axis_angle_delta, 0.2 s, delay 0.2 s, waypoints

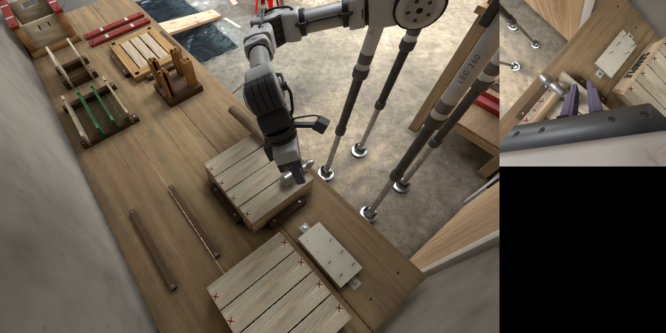R 673 105 124, -13 40 -91, 58 77 26, 16. Base. Camera 932 329 686, -27 -47 -84, -81 59 -7

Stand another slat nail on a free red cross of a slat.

position: 1.1 6.6 0.0; rotation: -0.52 -0.47 0.72 17.1
base: 0.0 0.0 0.0
